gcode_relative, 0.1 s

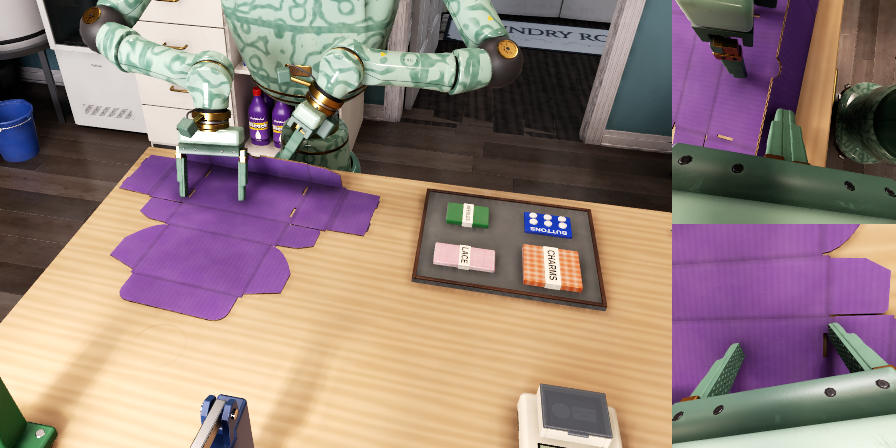R 492 -82 897, 35 3 -94, 10 -99 0, 100. L 403 39 937, 21 -50 -84, -95 8 -29, 0. Base. Camera 1378 324 1588, -76 -15 -63, -20 98 1

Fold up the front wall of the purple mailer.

T1 G91 G1 X0.0 Y0.0 Z0.0 A0.0 B0.0 C0.0 S100.1
T2 G91 G1 X12.8 Y-1.3 Z-6.4 A0.3 B0.5 C-0.1 S0.4
